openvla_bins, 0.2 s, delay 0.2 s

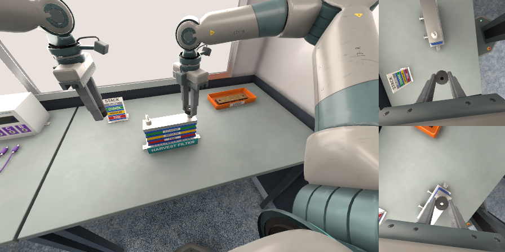R 1 -64 577, 0 73 69, 63 53 -56, 39. L -295 -45 486, 0 73 68, 21 67 -72, 38. Base. Head -26 43. Camera 520, 0 -73 -69

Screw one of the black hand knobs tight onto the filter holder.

128 127 128 128 70 73 105 128 128 128 128 128 128 57 128 128 128 128 128
